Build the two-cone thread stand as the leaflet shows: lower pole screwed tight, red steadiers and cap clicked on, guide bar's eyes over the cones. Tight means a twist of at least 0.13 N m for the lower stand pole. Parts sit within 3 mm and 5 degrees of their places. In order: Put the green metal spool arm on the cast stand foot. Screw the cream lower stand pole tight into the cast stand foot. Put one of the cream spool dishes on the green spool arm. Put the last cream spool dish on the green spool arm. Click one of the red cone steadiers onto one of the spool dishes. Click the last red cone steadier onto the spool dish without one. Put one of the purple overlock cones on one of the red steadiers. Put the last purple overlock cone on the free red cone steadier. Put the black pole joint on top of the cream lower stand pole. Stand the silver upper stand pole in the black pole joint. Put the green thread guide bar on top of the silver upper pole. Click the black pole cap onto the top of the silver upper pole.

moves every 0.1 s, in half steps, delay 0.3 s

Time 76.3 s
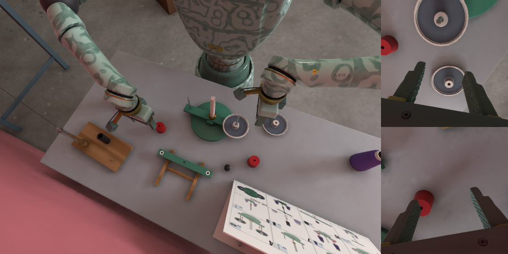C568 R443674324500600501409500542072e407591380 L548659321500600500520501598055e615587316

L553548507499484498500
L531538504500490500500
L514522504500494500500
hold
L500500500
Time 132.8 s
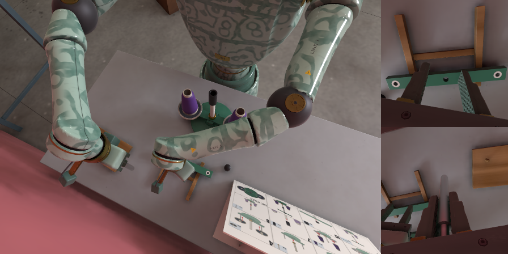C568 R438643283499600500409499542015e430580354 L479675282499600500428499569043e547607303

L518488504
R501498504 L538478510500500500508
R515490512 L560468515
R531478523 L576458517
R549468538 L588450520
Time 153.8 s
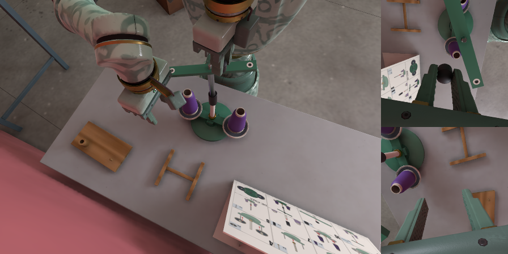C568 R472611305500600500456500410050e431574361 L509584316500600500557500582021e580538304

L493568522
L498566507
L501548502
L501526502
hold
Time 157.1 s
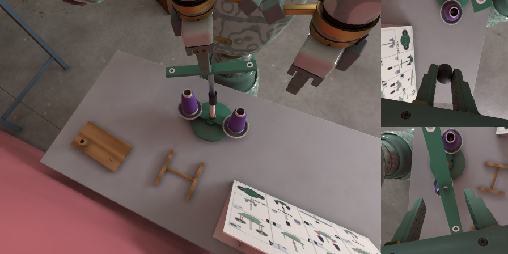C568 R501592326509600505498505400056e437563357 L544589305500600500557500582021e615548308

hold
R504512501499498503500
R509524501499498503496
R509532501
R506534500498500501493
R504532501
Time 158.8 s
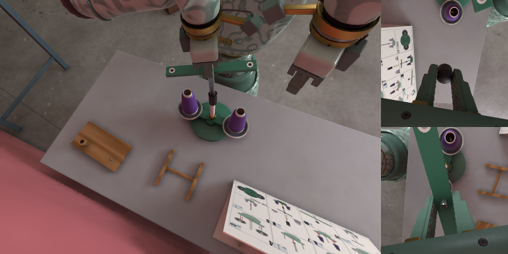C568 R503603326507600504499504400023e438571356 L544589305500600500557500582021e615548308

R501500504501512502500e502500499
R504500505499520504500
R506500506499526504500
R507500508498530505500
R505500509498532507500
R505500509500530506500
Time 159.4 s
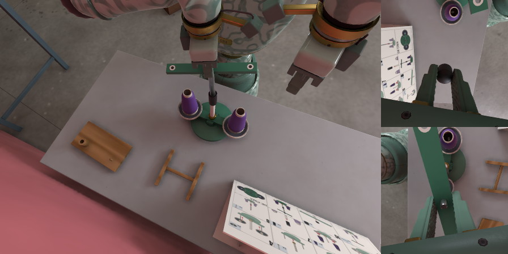C568 R504603326506600503490503401023e439570356 L544589305500600500557500582021e615548308

R506502506499526504500
R504502505499518503500
R503502503501510502500
R501504502501506502500
Re503512497
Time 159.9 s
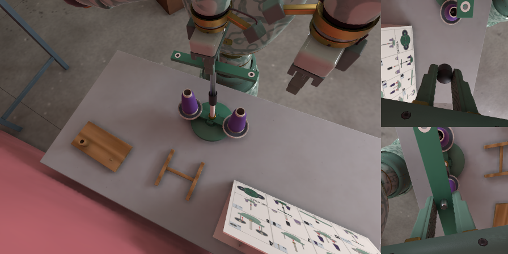C568 R505603328501600500462500407023e440563356 L544589305500600500557500582021e615548308

R501506502
hold
hold
hold
R498504501
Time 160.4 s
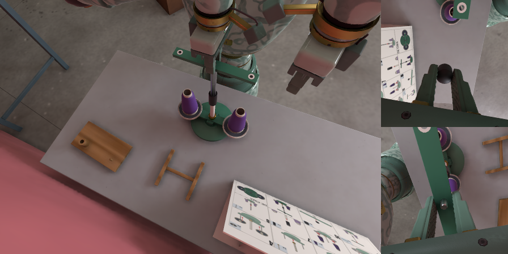C568 R506603328500600499457499410023e440563355 L544589305500600500557500582021e615548308

R498502501502498499529
hold
hold
hold
R501496502
R501484502
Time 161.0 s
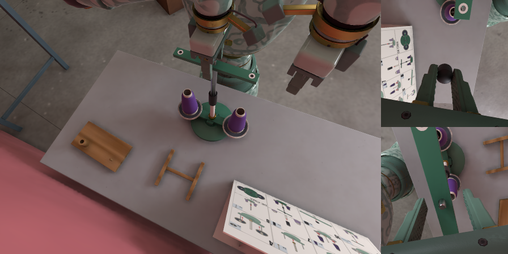C568 R505603328500600500457500410052e440564355 L544589305500600500557500582021e615548308

R501472502
R501458502
R501452502
R500460500
R500474500
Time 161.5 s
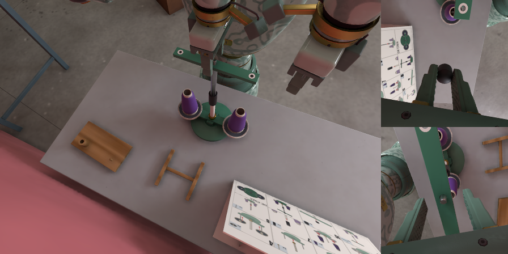C568 R505600328500600500458500409052e440561356 L544589305500600500557500582021e615548308

R500486500
hold
hold
hold
R479500501 L486500509
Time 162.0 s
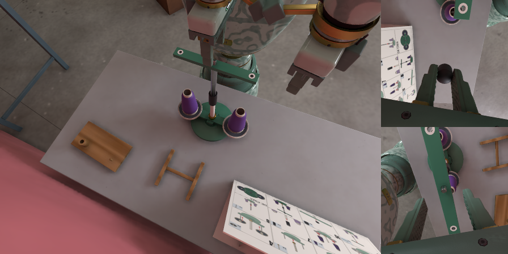C568 R506591328500600500458500409052e441553357 L544589305500600500557500582021e615548308

R455500499 L469500520
R429500498 L447498531
R410498498e436514535 L434498541
R399498498e434520541 L426498548
R397500496 L422498549
R394500495499500503500 L420498550
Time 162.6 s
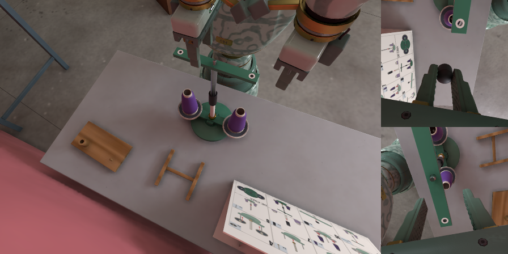C568 R499591328500600500458500409052e434554360 L540590308500600500557500582021e609546306

R394498495 L420500550
R399498498e449498554 L426504548
R406498497e458500549 L436506542
R425498497 L453510529
R448500497 L471514519
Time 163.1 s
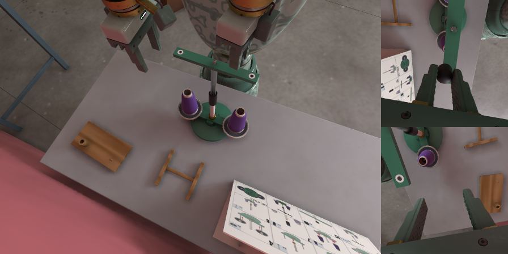C568 R468591327500600500458500409052e416558373 L517589322501600500557500582021e586539303

R474498499 L488510508
hold
hold
hold
hold
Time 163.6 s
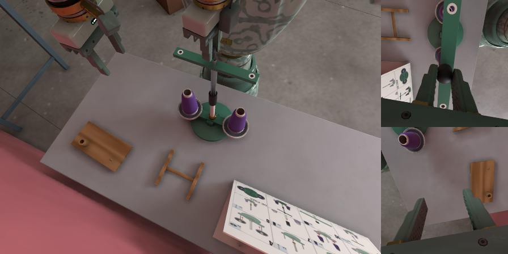C568 R450591326500600500458500409052e409559382 L505592329501600500557500582021e573539304

hold
L509506501
L517514500
L513516500
L504514499
L500514500
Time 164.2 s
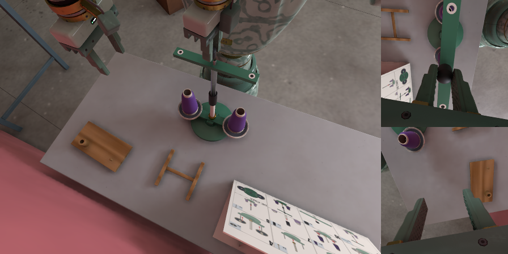C568 R450590326500600500458500409052e409558382 L506593329500600500557500582021e574540304

L501514502
hold
hold
hold
L500506500
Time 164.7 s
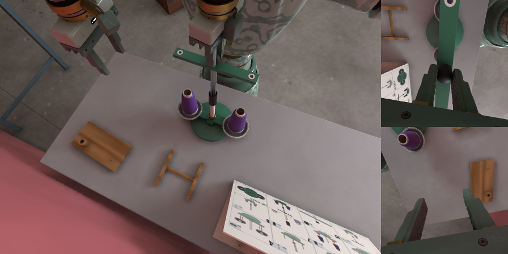C568 R450591326500600500458500409052e409558382 L507597328500600500557500582021e575542302

L500512500
L500514500
L501514502
L503514501
hold
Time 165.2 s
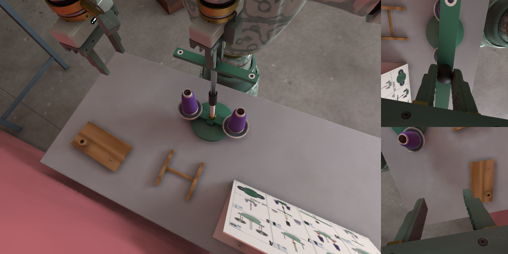C568 R450590326500600500458500409052e409558382 L508599328500600500557500582021e575543302

hold
hold
L500506500e498514494
L500502500500500500521e501508497
Re499494503 L500500500
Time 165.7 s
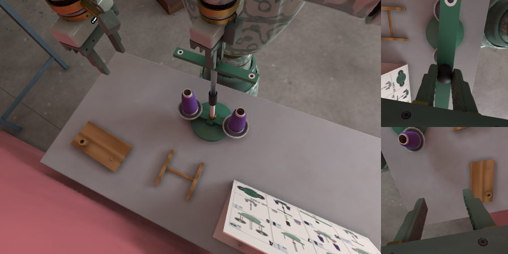C568 R450590327500600500458500409052e409559382 L508599329500600500557500582021e575544302

hold
hold
hold
R500500500
hold
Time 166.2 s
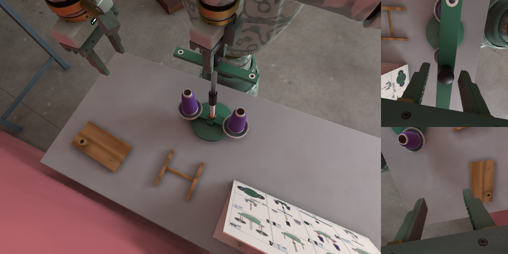C568 R450591326500600500458500409052e409558382 L507599328500600500557500582042e575544302

hold
hold
L503484501500500500518
L503468501
L501450502
L502440499500502500500
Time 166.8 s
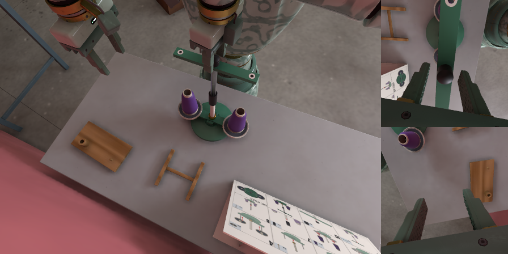C568 R450591326500600500458500409052e409558382 L507599329500600500557500582042e575544302

L509444484500516500500
L520454465499532498540
L532470446499540498500
L538484433500542500500
L537492436498540501500
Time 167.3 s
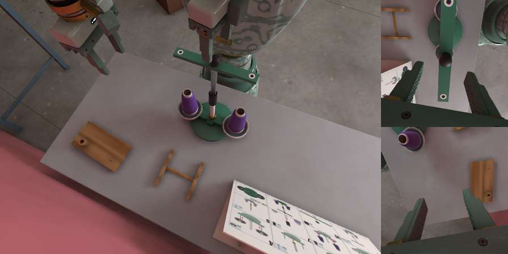C568 R450590327500600500458500409052e409558382 L508586327500600500561500579060e577537304

L533494444498536501500
L525494457499528498500
L517494471499518498500
L507496485498510501500
L502498495
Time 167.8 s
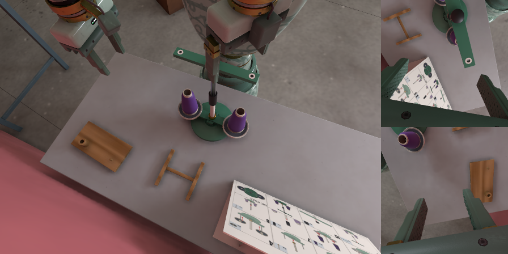C568 R450591326500600500458500409052e409558382 L517581311499600500586500551100e588542302

hold
hold
hold
hold
hold
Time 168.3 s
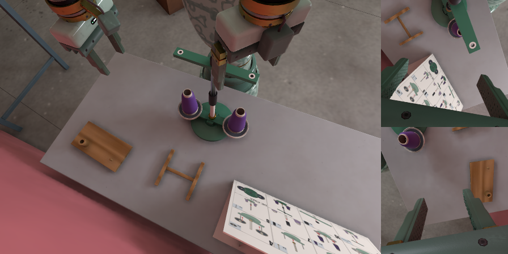C568 R450591326500600500458500409052e409558382 L520581306500600500591500542100e590544302

hold
hold
hold
hold
hold
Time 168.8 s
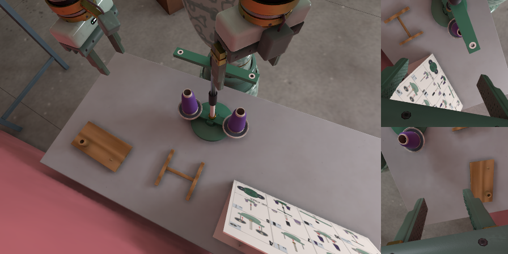C568 R450591326500600500458500409052e409558382 L520581307500600500590500543100e590544302

done
